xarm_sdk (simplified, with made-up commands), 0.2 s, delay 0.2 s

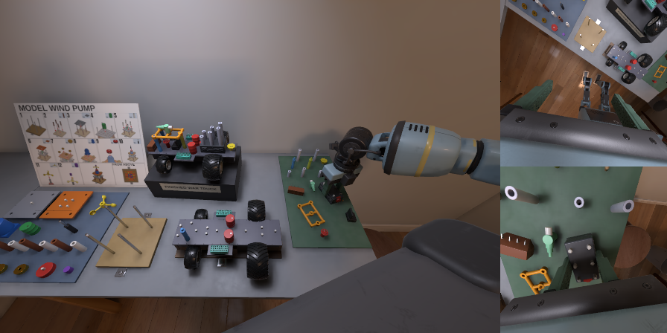R 455 -431 31, 0 -1 -100, -3 -100 1, 43. L 367 225 464, 0 0 -100, 0 -100 0, 110. Base. Head -20 45. Camera 189 -28 536, 67 -24 -71, -34 -94 0
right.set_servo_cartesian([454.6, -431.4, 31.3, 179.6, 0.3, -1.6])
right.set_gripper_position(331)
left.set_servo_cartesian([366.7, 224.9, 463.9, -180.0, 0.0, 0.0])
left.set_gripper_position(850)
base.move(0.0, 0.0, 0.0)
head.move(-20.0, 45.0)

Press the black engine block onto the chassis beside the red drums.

right.set_servo_cartesian([451.6, -414.6, 66.7, 179.6, 0.2, -10.6])
right.set_gripper_position(254)
base.move(0.1, 0.0, 0.0)
